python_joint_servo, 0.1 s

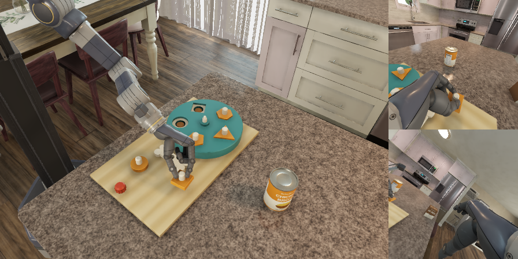R joints -55 19 48 134 4 -69 -16, 484 -101 238, 65 17 -74, 72 19 67, 96, tips 15 -12 123, 21 106 124, 4 106 125, -13 107 122, -28 104 102. L joints 40 41 -55 84 2 -60 96, 674 258 83, 60 -37 -71, -53 -85 0, 5, tips 15 -31 124, 16 -59 125, 6 -43 71, -10 -40 63, -21 -39 56. Torso joints 602. Base. Camera 1063 -6 720, -55 43 -71, 62 79 0
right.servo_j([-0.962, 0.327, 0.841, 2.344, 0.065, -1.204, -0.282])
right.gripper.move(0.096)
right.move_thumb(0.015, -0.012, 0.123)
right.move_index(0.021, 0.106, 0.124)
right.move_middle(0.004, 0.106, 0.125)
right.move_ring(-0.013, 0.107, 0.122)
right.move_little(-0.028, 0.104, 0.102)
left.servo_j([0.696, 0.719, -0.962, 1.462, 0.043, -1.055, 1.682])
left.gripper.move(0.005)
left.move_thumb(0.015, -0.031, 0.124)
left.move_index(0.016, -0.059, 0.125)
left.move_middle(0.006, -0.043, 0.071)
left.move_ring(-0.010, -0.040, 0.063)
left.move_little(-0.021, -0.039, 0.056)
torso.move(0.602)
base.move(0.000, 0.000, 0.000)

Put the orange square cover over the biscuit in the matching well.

right.servo_j([-0.962, 0.330, 0.840, 2.345, 0.063, -1.208, -0.283])
left.servo_j([0.777, 0.707, -0.943, 1.590, 0.068, -1.159, 1.637])
left.gripper.move(0.000)
left.move_thumb(0.016, -0.043, 0.121)
left.move_index(0.018, -0.048, 0.122)
left.move_middle(0.006, -0.043, 0.068)
left.move_ring(-0.010, -0.040, 0.060)
left.move_little(-0.020, -0.039, 0.054)
torso.move(0.601)
